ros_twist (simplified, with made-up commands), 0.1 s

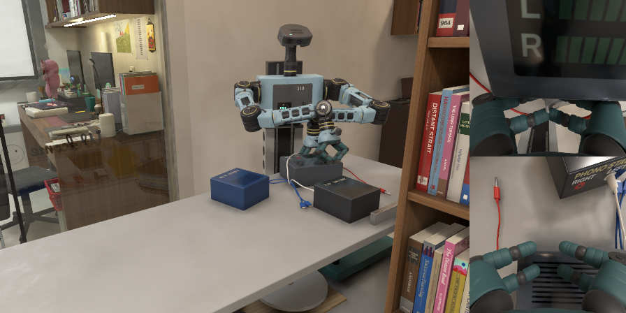R 543 66 87, 41 9 -91, 21 -98 0, 26, tips 19 -21 109, 19 21 109, -19 20 108, -19 -19 108. L 348 42 24, 0 0 -100, 21 -98 0, 6, tips 19 11 107, 19 -11 107, -19 -4 107, -19 6 108. Base. Camera 1893 -428 559, -95 7 -30, 8 100 -2

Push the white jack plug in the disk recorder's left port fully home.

right_twist: {linear: {x: 0.000, y: 0.000, z: 0.000}, angular: {x: 0.00, y: 0.00, z: 0.00}}
right_gripper: {position: 0.026}
right_thumb: {thumb_x: 0.000, thumb_y: 0.000, thumb_z: 0.000}
right_index: {index_x: 0.000, index_y: 0.000, index_z: 0.000}
right_middle: {middle_x: 0.000, middle_y: 0.000, middle_z: 0.000}
right_ring: {ring_x: 0.000, ring_y: 0.000, ring_z: 0.000}
left_twist: {linear: {x: -0.011, y: -0.002, z: 0.000}, angular: {x: 0.00, y: 0.00, z: 0.00}}
left_gripper: {position: 0.000}
left_thumb: {thumb_x: 0.000, thumb_y: 0.000, thumb_z: 0.000}
left_index: {index_x: 0.000, index_y: 0.000, index_z: 0.000}
left_middle: {middle_x: 0.000, middle_y: 0.000, middle_z: 0.000}
left_ring: {ring_x: 0.000, ring_y: 0.000, ring_z: 0.000}
cmd_vel: {linear: {x: 0.000, y: 0.000}, angular: {z: 0.00}}
